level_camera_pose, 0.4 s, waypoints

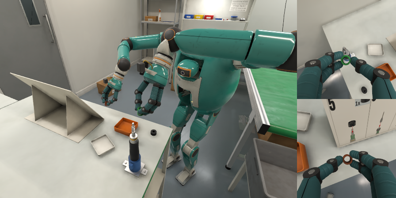R -229 461 694, -42 84 -36, -74 -9 66, 12, tips 0 -15 145, 12 14 147, -12 14 146. L -17 273 378, -40 83 -39, -60 8 79, 13, tips 0 16 146, 12 -15 147, -12 -14 147. Base. Camera 551, 1 53 85, 100 -2 0
R443615424458584464426491566012t500500500i500500500m500500500 L496568344460583461440508579013t500500500i500500500m500500500 B500500500

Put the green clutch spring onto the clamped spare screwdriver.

R443615424458584464426491566000t500505498i500497499m500495498 L495569341460583461439508579000t500496499i500504499m500503499
